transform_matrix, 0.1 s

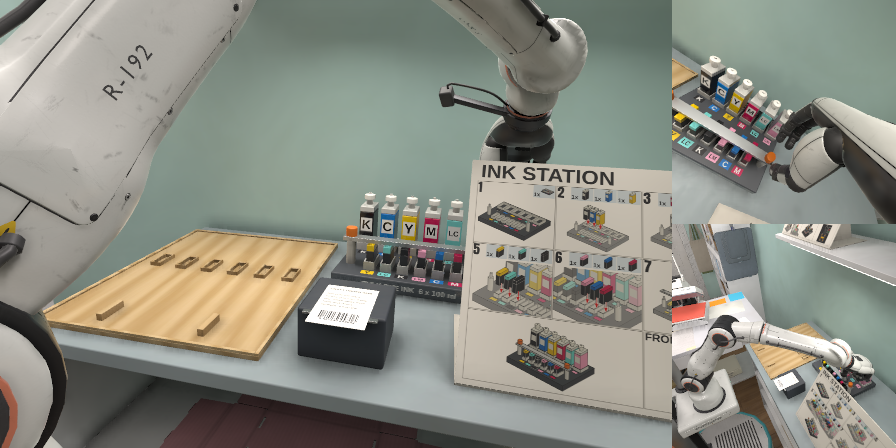R 710 -337 146, 1 2 -100, 100 -4 1, 41, tips 21 35 176, 34 99 178, 8 96 177, -14 57 85, -31 57 77. Base. Camera -73 -251 347, 93 23 -28, 24 -97 2
matrix: 0.039 0.999 0.010 0.710 0.999 -0.039 0.022 -0.337 0.022 0.009 -1.000 0.146; gripper: 0.041; thumb: 0.021 0.035 0.176; index: 0.034 0.099 0.178; middle: 0.008 0.096 0.177; ring: -0.014 0.057 0.085; little: -0.031 0.057 0.077
base: 0.000 0.000 0.000

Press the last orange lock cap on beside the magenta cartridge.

matrix: 0.039 0.999 0.007 0.695 0.999 -0.039 0.024 -0.337 0.024 0.006 -1.000 0.182; gripper: 0.061; thumb: 0.021 0.025 0.176; index: 0.034 0.108 0.178; middle: 0.009 0.107 0.178; ring: -0.014 0.057 0.089; little: -0.030 0.057 0.080
